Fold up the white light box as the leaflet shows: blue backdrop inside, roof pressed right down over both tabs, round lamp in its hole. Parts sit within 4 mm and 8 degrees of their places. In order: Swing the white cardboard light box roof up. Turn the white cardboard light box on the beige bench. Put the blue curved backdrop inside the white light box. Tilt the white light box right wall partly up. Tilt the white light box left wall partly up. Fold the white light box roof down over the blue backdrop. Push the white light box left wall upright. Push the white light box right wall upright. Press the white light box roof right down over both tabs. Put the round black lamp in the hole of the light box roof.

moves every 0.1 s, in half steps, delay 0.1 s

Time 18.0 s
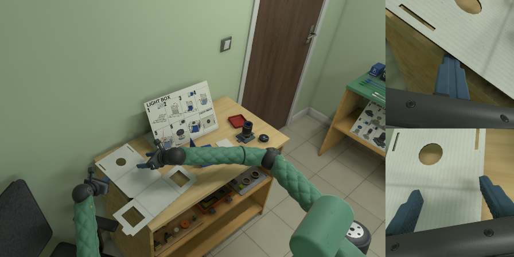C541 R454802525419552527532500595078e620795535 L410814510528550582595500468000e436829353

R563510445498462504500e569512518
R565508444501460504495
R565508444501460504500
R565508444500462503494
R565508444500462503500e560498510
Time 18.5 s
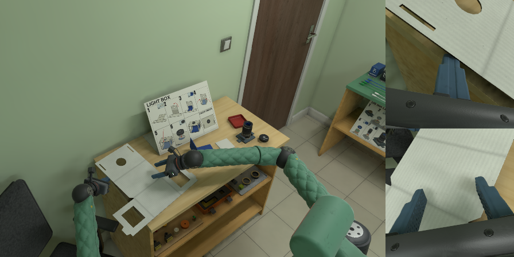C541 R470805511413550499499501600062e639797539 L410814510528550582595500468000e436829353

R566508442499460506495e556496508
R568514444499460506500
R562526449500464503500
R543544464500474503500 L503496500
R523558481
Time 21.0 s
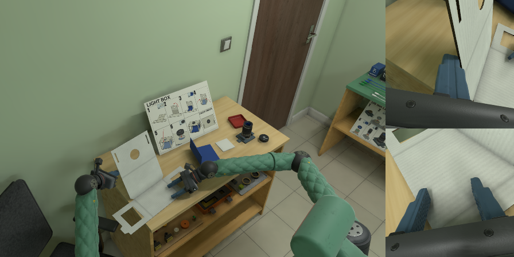C541 R486821498416546471467500594057e655805539 L432786495542550576587501451000e431820345

L586478434500516500500e504510461
L586490434502516499500
L585506437500514497500
L583518437499512498500
L578528440
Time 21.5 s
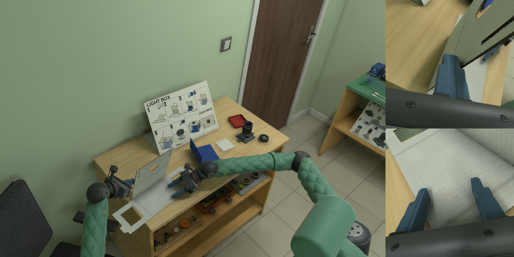C541 R486821498416546471467500594057e655804539 L451785479550550571582500442000e432821331

L567534447
L549530462
L532522476
L517512489
hold
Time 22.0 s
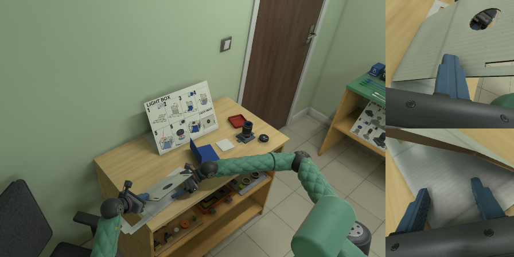C541 R486821498416546471467500594057e655805539 L464792469551550570580500441000e434822318

hold
L503498503
L491488510
L477476522
L460468536
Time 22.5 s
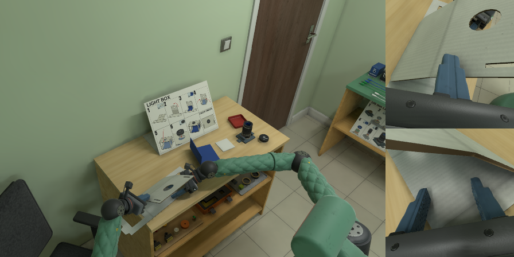C541 R486821497416546471467500594057e655805539 L462790470552550569580500440000e434822321

L446462545
L442466549500498500500
L437472552501494502500
L436482551501490502500
L434490552500486500500
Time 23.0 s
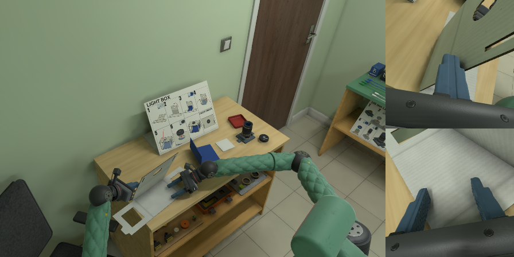C541 R486821498416546471467500594057e655805539 L446784483550550571582500443000e432820337

L433500553500486500500
L434508555501486502500
L434518552501486502500
L440524547500488500500
L454520536500490500500
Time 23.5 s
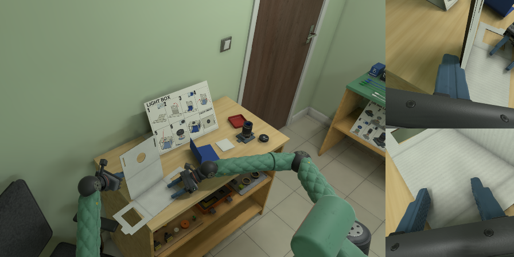C541 R486821498416546471467500594057e655804539 L429787497542550576588500452000e432820348

L471516524500492503500
L488508510
L498502504
hold
hold
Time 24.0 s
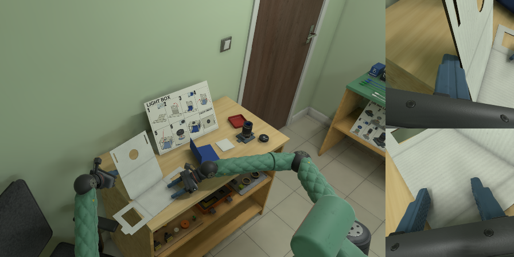C541 R486821498416546471467500594057e655804539 L425790500539550577589500455000e432821350

hold
Le494486499
Le484460484
L502494499e481448477
Le483448480
Le486450483
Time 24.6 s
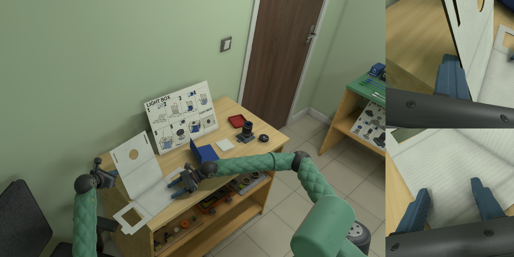C541 R486821498416546471467500594057e655805539 L425790500539550577589501455000e428811344

Le487452485
Le488452489
Le490452491
Le493466495
hold
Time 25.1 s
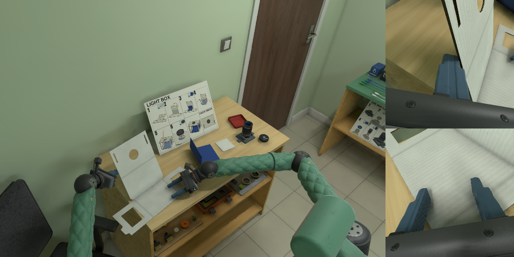C541 R486821498416546471467500594057e655805539 L425790500539550577589501455000e425797338

hold
hold
R504494499 L493498488
R510478500 L484496472500500500510
R521454501 L489492452500496500507
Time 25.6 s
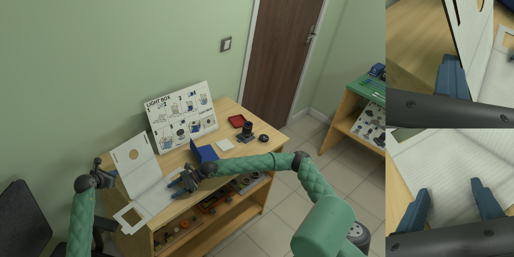C541 R486821498416546471467500594057e656804540 L423790499539550577589500455000e425797336

R539440504502500499497 L507488442499494498514
R570446509502500496500e555468506 L548482452497490500500
R597460516e583470503 L585480468497486500520
R612474519500500497500 L608480480496484501500
R612478519502500496500 L611482486496482501506
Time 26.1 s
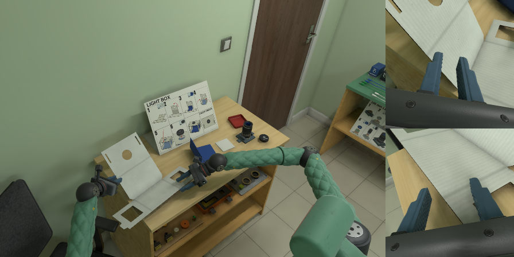C541 R502809500417549472468500595054e674795540 L433787488532551580593499463024e426792322

R611478517501500494500 L611484499497480500500
R611478517501500494496 L607490513496480498500
R612480519501500494500 L604494531494480499500
R612478519502500496500e603478474 L600498545494478499500
R612478519502500496500 L597500557496478501500e492508600
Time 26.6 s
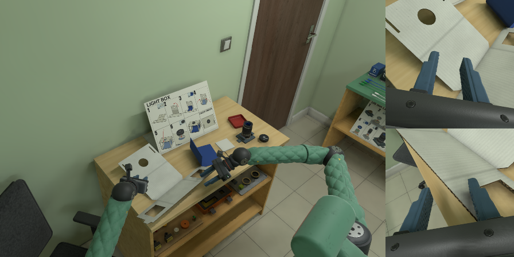C541 R534803505419553473468500595050e702790535 L463785492515555582599498483030e425790330

R611478517502500496500 L591504562496478501500
R608478517501500494500 L591502565496478501500
R602480517501498494497 L589504564496478498500
R587482514 L591502565496478498500
R566486510500500497500 L586504563496478501500e523510637
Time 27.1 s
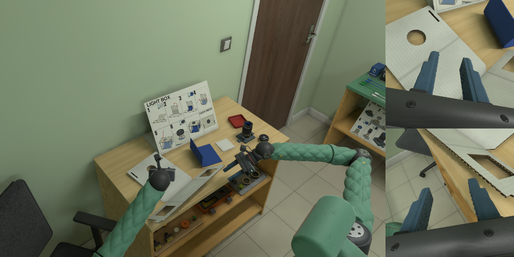C541 R560798510421556473468500595050e728785524 L486786509499558581600497503030e426793361

R542490504500500497500 L587506561496478501500e530506636
R525492502 L585506559496478501500e538504637
R512496498 L588512559494478499500e547508638
L587516558496476501500e553504636
L587522552496476501500
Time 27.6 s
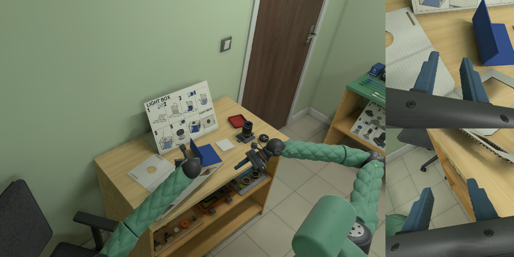C541 R567798511422557474468500595047e734783520 L509790525483562577597498523030e436794396

R499496498 L581528544496478501500
L571526535497480500500
L556524526497484500500
L537516516497490500500
L520510509500494500500
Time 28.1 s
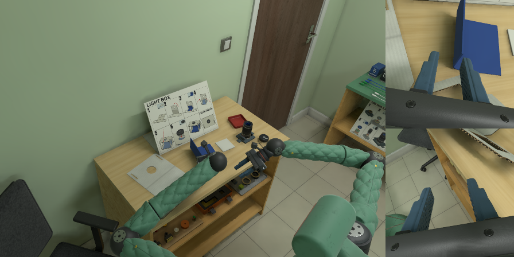C541 R567797511422557473468500595047e734784521 L526797534471564571593500538030e449796418

L510504502500496500500
hold
hold
hold
hold
hold
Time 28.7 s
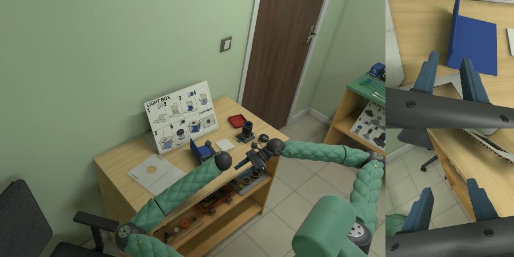C541 R567797511422557474468500595047e734784521 L527798535470564570592500539030e450796420

R497498497 L497496497
R496498495 L496496495
hold
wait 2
L494498515492500496500
L487500531484498493500
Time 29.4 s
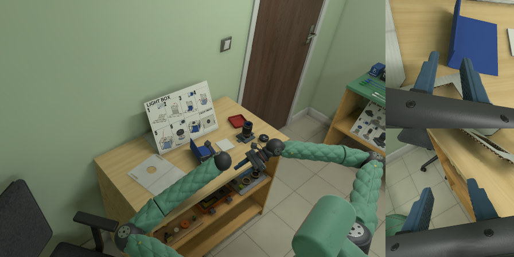C541 R567797510422557474468500595047e734784521 L526798536470566569592500539030e451796420

L483502542478498489500
L483504545474498488500
L481504547475496489500
L482508544480496491500
L484520534488498495500
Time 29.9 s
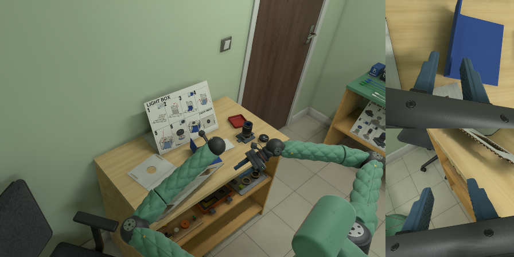C541 R567798511422557473468500595047e734784521 L522800548476581553591500542030e457793429

L486528527495500497500
L490530519
L492524515
L495514507
L498504501
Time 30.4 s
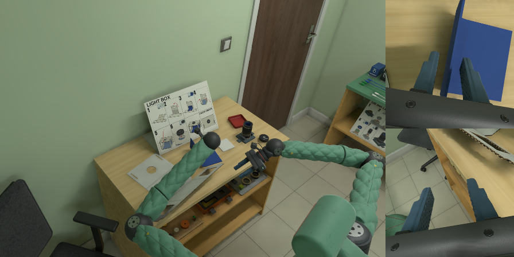C541 R566798510422557473468500595047e734784521 L519807554477583550591500542030e459796430

hold
L500496497500500500470
hold
hold
hold
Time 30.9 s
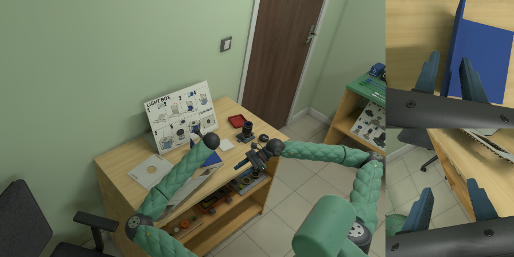C541 R567798510422557473468500595047e734784521 L520807554477583550591500542002e459796430

hold
hold
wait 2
L499478498502502499500
L497454500502506499500
L493426501500510500500
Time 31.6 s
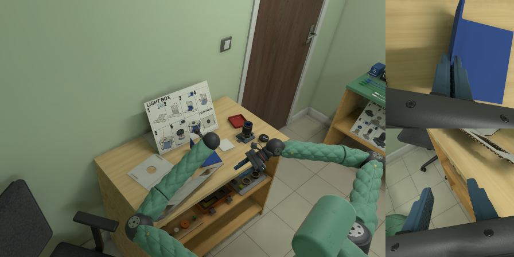C541 R566798511422557473468500595047e734784521 L519804554478583551591499541003e459794430

L487410497500514500500
L472408482501522502500
R500496500499500498500 L454424463502530499500
R496488508494494492500 L438442447502536499500
R494478521486486486500e462498523 L435462437502536499500
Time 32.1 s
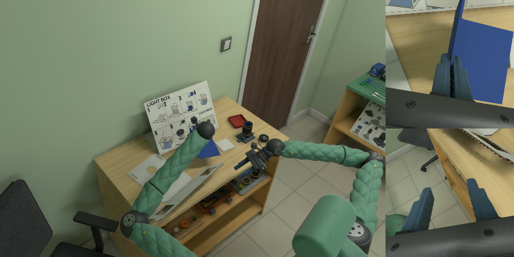C541 R566797511423558471467503594047e732784522 L511783548490583555598500519003e451786422

R493472529479480481500 L432476434500538500500
R494470534476480478500 L432478434500538500500
R496470532476480478500 L434478436500538500500
R494470534475478479500 L434478433502538499500
R489476530476478481500 L435480432500536500500
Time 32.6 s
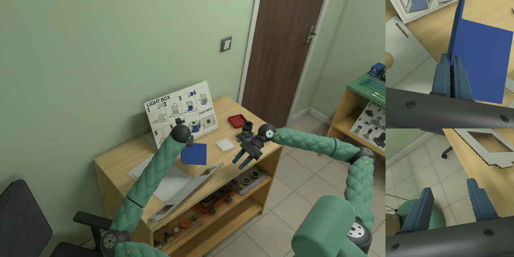C541 R565790520442561447453529584047e719783529 L494778532509583555599500485003e438788401

R483480530478480479500 L432478431500536500500
R476486528478480479500 L432478431500538500500
R468492527476480478500 L431478430502538499500
R455504524476480478500 L433480431499536498500
R447514523476478478500e379510530 L432478431500536500500
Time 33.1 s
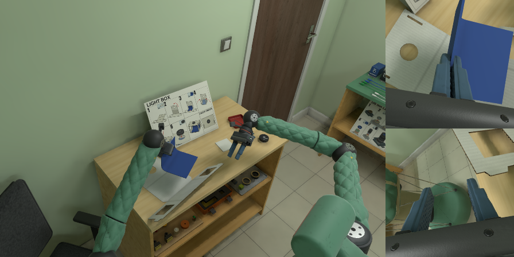C541 R559787528462557427448552568047e697784537 L478774517525583551590500457003e430789382

R440522521478480479500 L437478433500536500500
R440524519479482481500 L443482441500532500500
R450520515483486486500 L456484453500524500500
R466514510490490491500 L474488469500516500500
R485504504496494495500 L490492485500508500500
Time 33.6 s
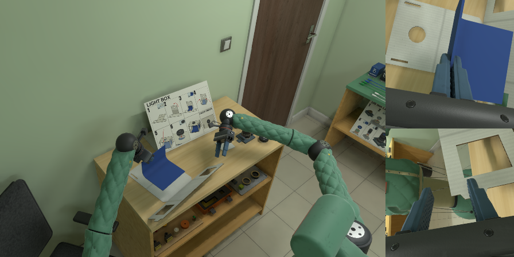C541 R545793533483546413448571548047e673787542 L463770503537583542575500434003e427789372

R497500500499498498500
hold
hold
hold
hold
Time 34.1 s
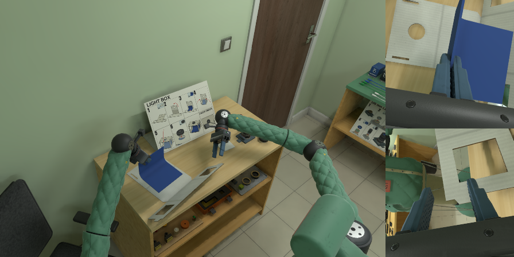C541 R544794534485545412448572546047e671787542 L462770501538583541573500432003e427789371

L503496500
R506496501 L506496501
L506496501
hold
hold
hold
